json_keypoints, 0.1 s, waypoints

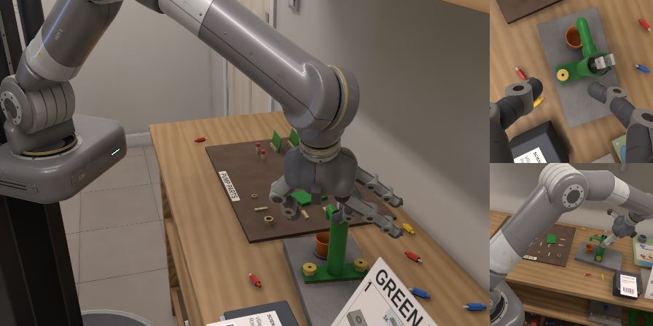R 674 -42 189, -3 41 -91, 99 14 3, 54, tips 0 -47 176, 30 125 157, 0 30 178, -30 125 157. Camera 818 -793 675, -31 83 -46, 94 35 0
{"arm": {"points": [678.4, -91.6, 298.0, 637.9, -47.4, 187.7, 711.0, -36.7, 189.9], "thumb": [0.0, -47.0, 175.7], "index": [30.3, 124.6, 156.9], "middle": [0.0, 30.2, 178.0], "ring": [-30.3, 124.6, 156.8]}}

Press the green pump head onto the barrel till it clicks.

{"arm": {"points": [671.9, -93.8, 278.5, 639.4, -46.9, 168.6, 700.5, -40.4, 170.5], "thumb": [0.0, -35.0, 175.8], "index": [30.3, 124.6, 157.0], "middle": [0.0, 28.0, 178.0], "ring": [-30.3, 125.1, 157.3]}}
